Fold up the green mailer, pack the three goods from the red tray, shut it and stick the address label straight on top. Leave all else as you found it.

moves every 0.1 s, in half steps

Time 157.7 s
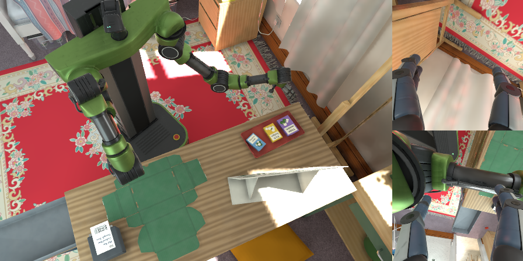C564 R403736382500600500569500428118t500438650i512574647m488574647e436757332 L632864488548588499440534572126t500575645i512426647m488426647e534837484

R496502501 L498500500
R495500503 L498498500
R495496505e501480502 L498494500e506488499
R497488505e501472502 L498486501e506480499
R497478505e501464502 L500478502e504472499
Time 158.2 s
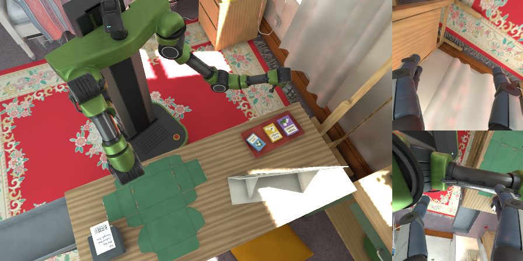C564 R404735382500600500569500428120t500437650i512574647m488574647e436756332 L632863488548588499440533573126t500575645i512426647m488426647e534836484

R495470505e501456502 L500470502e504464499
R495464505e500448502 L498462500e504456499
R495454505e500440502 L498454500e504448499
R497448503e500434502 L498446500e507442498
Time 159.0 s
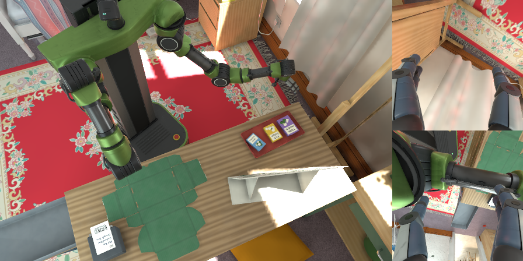C564 R403719382500600500570500428126t500431648i512574647m488574647e436739332 L632847488548588499440533573126t500575645i512426647m488426647e534821484

R498448501e500436502 L500446500e507442498
R496454499e500440502 L500450500e507442498
R496454499e500440502 L498450500e504442499
R496452501e500436502 L498448500e504442499
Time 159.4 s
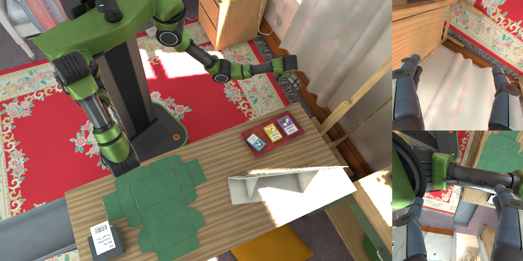C564 R403710382500600500569500428126t500426646i512574647m488574647e436731332 L632838488548588499440533573126t500575645i512426647m488426647e534812484

R496450501e501436502 L498450500e504442499
R496450501e501434502 L498448501e506442499
R498450501e501436502 L498450501e506442499
R498448501t500498499e501434502 L498446501e507440498
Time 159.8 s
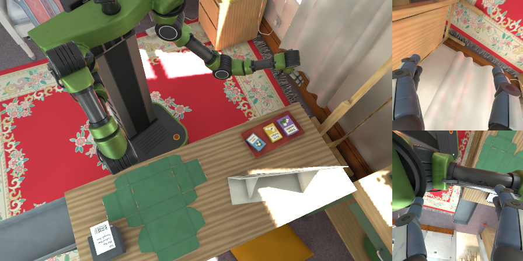C564 R403701382500600500569500428126t500426646i512574647m488574647e436722332 L632829488548588499440533573126t500575645i512426647m488426647e534803484

R498448501e501434502 L498446500e507440498
R496450501e501434502 L498446500e507440498
R496448501e500434502 L498446500e507440498
R496448501e500434502 L498446500e507440498
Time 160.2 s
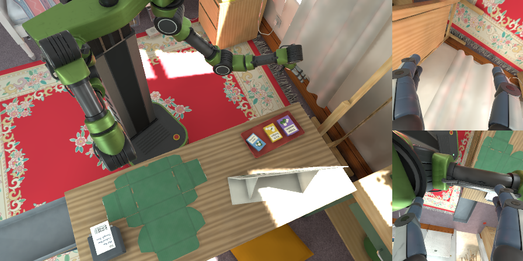C564 R404692382500600500569500428126t500426646i512574647m488574647e436713332 L632820488548588499440533573126t500575645i512426647m488426647e534794484

R496450501e500434502 L498446501e506440499
R496452501t500497499e501436502 L498448501e506440499
R496448501e501434502 L498446501e506440499
R496448501e501434502 L498446500e507440498
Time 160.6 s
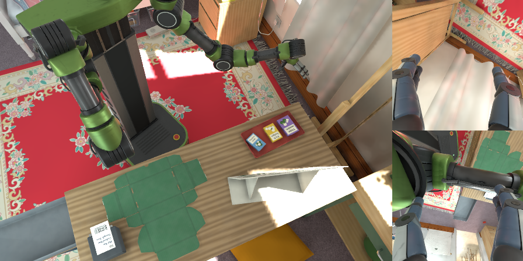C564 R403683382500600500569500428126t500426646i512574647m488574647e436704332 L632811488548588499440533573126t500575645i512426647m488426647e534785484

R496450501e501434502 L498448500e507440498
R496448501e501432502 L498446500e507440498
R496450501e501434502 L498448500e507440498
R496448501t500496498e501432502 L498444501e507440498
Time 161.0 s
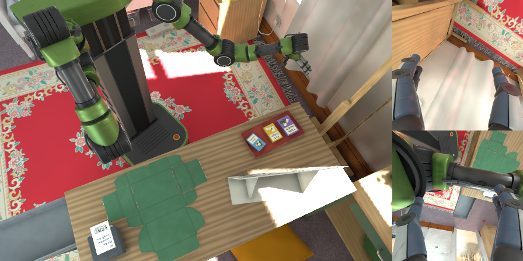C564 R404674382500600500569500428126t500426646i512574647m488574647e436695332 L632802488548588499440533573126t500575645i512426647m488426647e534776484

R496450501e501434502 L498448501e506440499
R496448501e501434502 L498446501e506440499
R496448501e501434502 L498446500e507440498
R496448501e501434502 L498446500e507440498
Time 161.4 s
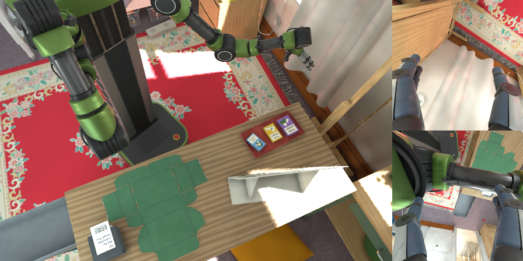C564 R404665382500600500569500428126t500426646i512574647m488574647e436686332 L632793488548588499440533573126t500575645i512426647m488426647e534767484

R496448501t500496498e501434502 L498446500e507440498
R496450501e501436502 L498448501e507440498
R496450501e501434502 L498448501e506440499
R495450503e501434502 L498448501e506440499
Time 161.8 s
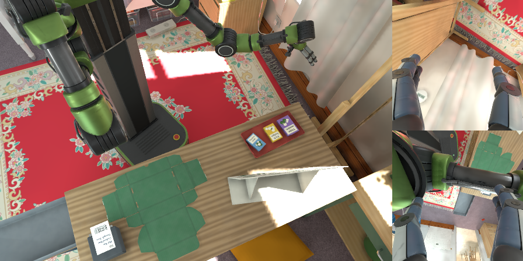C564 R404656382500600500569500428126t500425645i512574647m488574647e436677332 L632784488548588499440533573126t500575645i512426647m488426647e534758484

R495448503t500496498e501434502 L498446500e507440498
R495450503t500495498e501436502 L498448500e507440498
R496448501e501434502 L498446500e507440498
R496450501e501434502 L498448501e507440498
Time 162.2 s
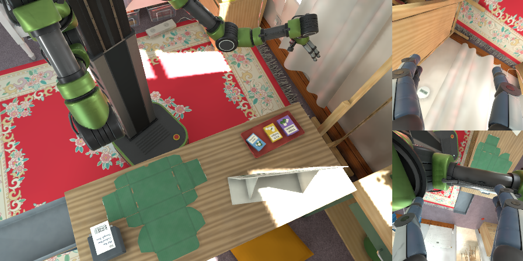C564 R404647382500600500569500428126t500426646i512574647m488574647e436668332 L632775488548588499440533573126t500575645i512426647m488426647e534749484

R496502501e502486500 L498500501e502480499
Re501506502 Le507512498
hold
Rt500498499
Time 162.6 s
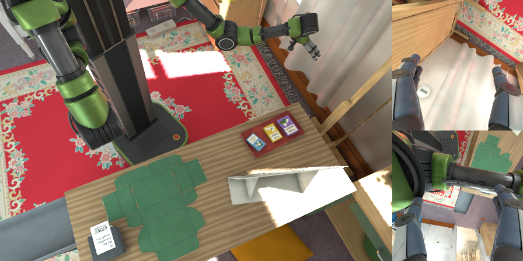C564 R404647382499600500569501428126t500425645i512574647m488574647e436668332 L632775488548588499440533573126t500575645i512426647m488426647e534749484

Rt500499500 L498498500
hold
Rt500498499 B499499495
B498497482
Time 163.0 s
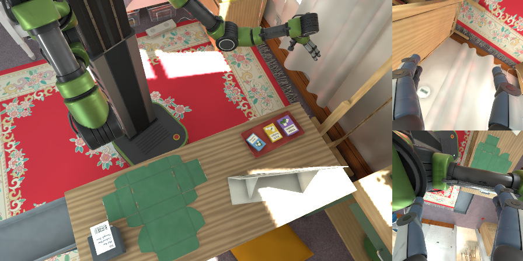C564 R403647383500600500569500427126t500426646i512574647m488574647e435667332 L632775487548588499440533573126t500575645i512426647m488426647e534749483

B496494465
B495491449
Rt500497499 B493488437
B492487432
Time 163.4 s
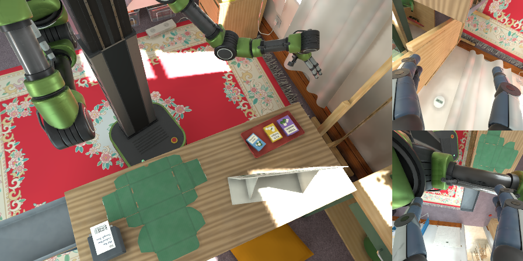C564 R389646385499600500558500419126t500424645i512574647m488574647e411668329 L630775458547588492450534580126t500575645i512426647m488426647e531749466

B493487433
B494489439
B495491450
B495494465
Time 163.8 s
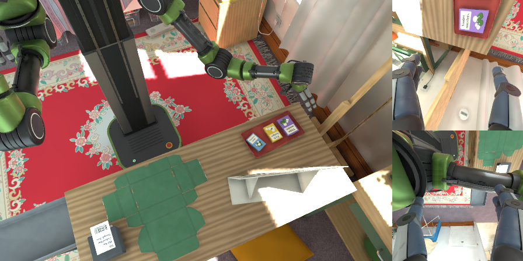C564 R367647388500600500543500410126t500426646i512574647m488574647e383667332 L618774418546588485466533588126t500575645i512426647m488426647e524749445

Rt500497498 B497498482
Rt500496498
Rt500496498
hold
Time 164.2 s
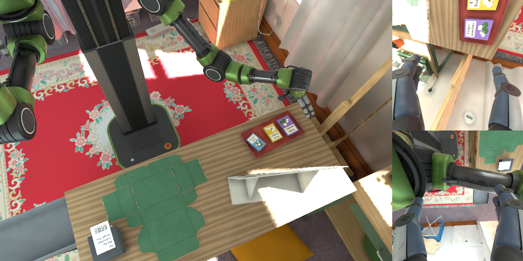C564 R365647392500600500540500408126t500425645i512574647m488574647e379668333 L616775413545588483468533589126t500575645i512426647m488426647e523749442

hold
hold
hold
hold
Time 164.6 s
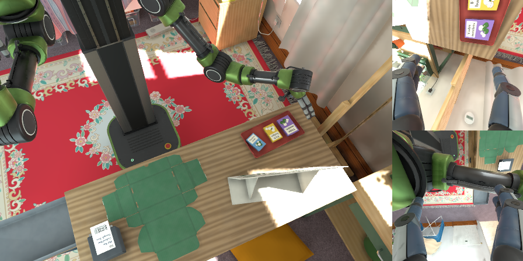C564 R365647391500600500540500408126t500426646i512574647m488574647e379667333 L616775412545588483468533589126t500575645i512426647m488426647e523749442

hold
Rt500496498
hold
hold
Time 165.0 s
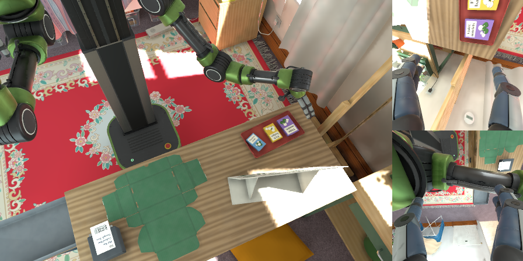C564 R365647391500600500540500408126t500425645i512574647m488574647e379668333 L616775412545588483468533589126t500575645i512426647m488426647e523749442

hold
hold
hold
hold
hold
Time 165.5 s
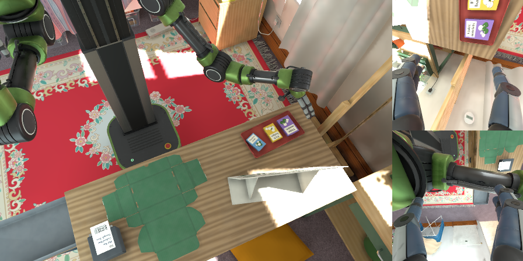C564 R365647391500600500540500408126t500425645i512574647m488574647e379668333 L616775412545588483468533589126t500575645i512426647m488426647e523749442

hold
hold
Rt500496499
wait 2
Rt500500499
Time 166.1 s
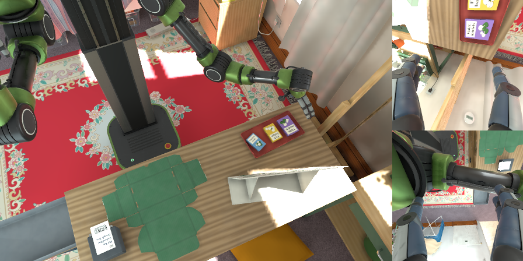C564 R365647391500600500540500408126t500425646i512574647m488574647e379668333 L616775412545588483468533589126t500575645i512426647m488426647e523749442

hold
hold
Rt500499500
hold
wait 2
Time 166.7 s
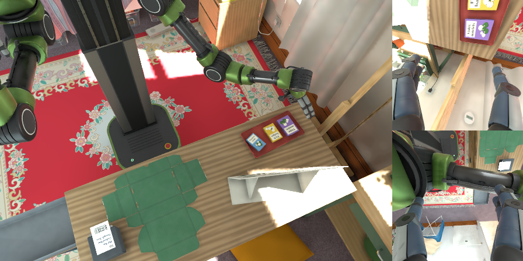C564 R365647391500600500540500408126t500426646i512574647m488574647e379667333 L616775412545588483468533589126t500575645i512426647m488426647e523749442

hold
hold
R500460459538504505500t500506499i500494500m500494500 L469530474487500495500t500493500i500507500m500507500
R501422418575508512500t500511500i500488500m500488500 L440560449472500487500t500488500i500512500m500512500
R500400395606510519500t500511500i500489500m500489500 L412582430462500485500t500488500i500511500m500511500
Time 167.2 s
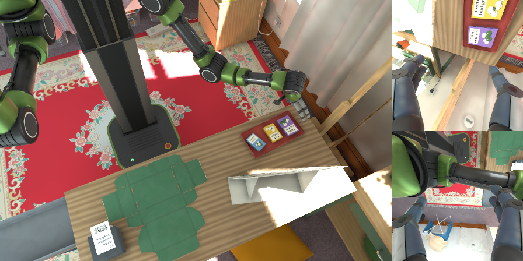C564 R366638385496597525537525411114t500434646i512565647m488565647e377672332 L611781408548584475470542585114t500566646i512435647m488435647e518753443

R498404397614508523500t500511499i500490499m500490499 L399580422457500483500t500489500i500511500m500511500
R498410407615504527500t500510499i500489499m500489499 L390572426454498487500t500489500i500511500m500511500
R501412410614502529500t500511500i500489500m500489500 L382564433452496493500t500489500i500511500m500511500
R508414397616500530500t500512500i500488500m500488500 L382552433451492499500t500489500i500511500m500511500
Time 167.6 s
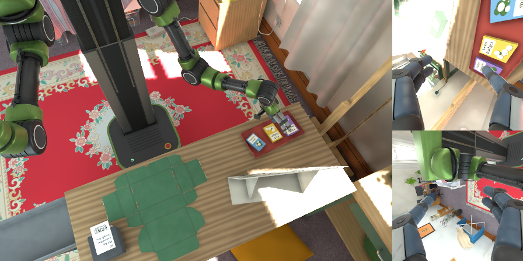C564 R366622369484559579526580446088t500447646i512552647m488552647e377688332 L593792394554572456472565571088t500553646i512448647m488448647e499765449

R515418378616498530500t500512497i500487496m500487496 L384544425450488504500t500489498i500511498m500511498
R521424361616496532500t500512493i500488492m500488492 L389538414450486511500t500489493i500511493m500511493
R525432354615492534500t500513486i500487485m500487485 L390534408453484517500t500488488i500512488m500512488
R530446349615490534500t500512487i500489488m500489488 L391530412455484524500t500488486i500512486m500512486
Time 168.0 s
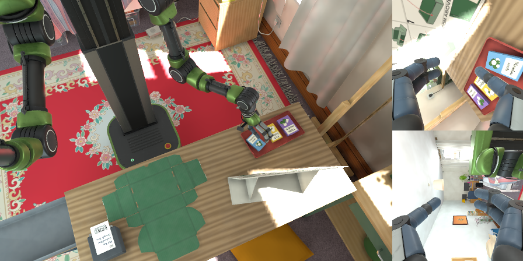C564 R369607347477494597509599508054t500463636i512534635m488534635e377704335 L574798379555561443462579547057t500538637i512464638m488464638e485771454

R535462344617490534500t500511491i500489492m500489492 L389528422456482529500t500489490i500511490m500511490
R540486331617490534500t500501500i500500499m500500499 L386526434458482531500t500498499i500499500m500499500
R546512318618488532500t500507496i500495498m500495498 L384524442461480534500t500497498i500502499m500502499
R553546303618488530500t500504498i500497499m500497499 L384522450464480537500
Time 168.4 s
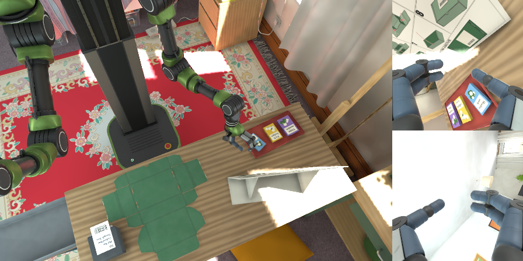C564 R377603317479431570489572568039t500471630i512528631m488528631e377722342 L555802367552555435444580523045t500531631i512469633m488469633e476773459

R557578294616486530500t500511494i500492497m500492497 L385522456468480540500
R560618292617484528500t500502500i500499500m500499500 L385524464471480543500t500496499i500502499m500502499
R559654296617482526500t500499502i500500501m500500501 L386522471475480545500t500496498i500504498m500503498
R554694307615474517500t500496502 L386522479478480548500t500490496i500508497m500508497
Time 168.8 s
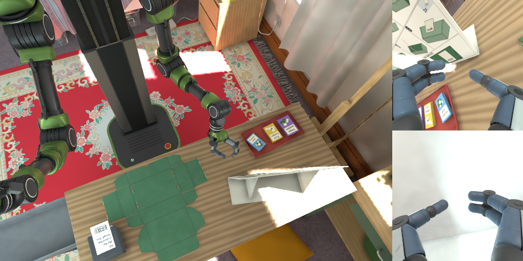C564 R387622280489401510474512596033t500475629i512525630m488525630e377739353 L536806360547557433424565502037t500526629i512473630m488473630e469774464

R547724322614466507500 L389520484481482547500t500498499i500502499m500502499
R541754345612460496500t500499500 L399518482483484543500t500495498i500504499m500504499
R542774368611458490500 L413514475486486540500t500504503i500498502m500499502
R545794400610460487500 L432510467492488535500
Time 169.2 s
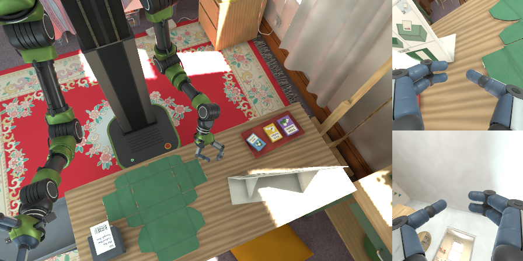C564 R394665252493416447453455576035t500473629i512525631m488525631e376752366 L519808357539561432411544489031t500524628i512476630m488476630e465774469

R548802429606464486500 L446506460495488530500t500504502i500498501m500498501
R547808466604468488500 L457504457496490526500
R548808497604470488500 L459504457496490526500
R546802532602474487500 L459504457498490526500
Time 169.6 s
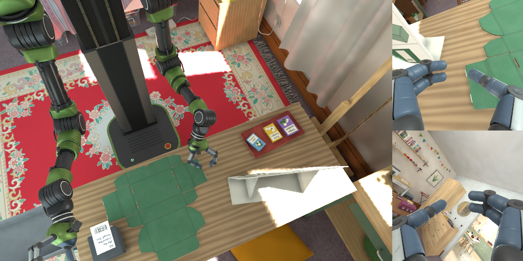C564 R403718245503462408438427528035t500473629i512525631m488525631e374761378 L511809349534566433406529481035t500526629i512475630m488474630e467774466

R546788558598476486500 L459504457498490526500
R545744579590482478500 L461502458498490524500
R547694587579488470500 L461504456496490524500
R549648590570494463500 L463504458498490524500
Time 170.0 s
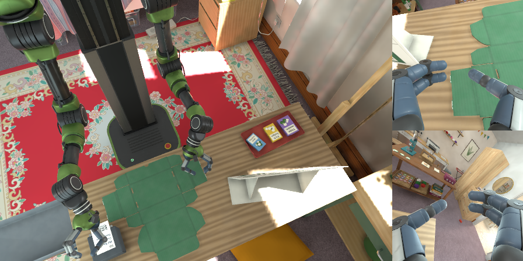C564 R411759258511510401428432485035t500473629i512525631m488525631e372767390 L504810342528570434404515475035t500526629i512475630m488474630e468774462

R549624590565498460500 L463504458498490526500
R549616588564500458500 L463506458498490526500
R547612585564502458500 L463506458496490526500
R546614583564502458500 L463506458496490526500
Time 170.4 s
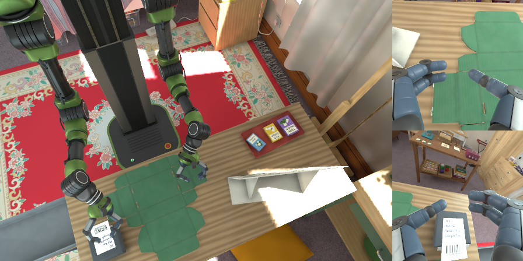C564 R419779272517543411415461465035t500473629i512525631m488525631e372769397 L498810334522573435405501469035t500526629i512475630m488474630e470773457

R544616582564502458500 L465506459496490526500
R542618582562500457500 L465506457498492524500
R543618580562500457500 L465508459498490524500
R541620580562500455500 L465508459498490524500
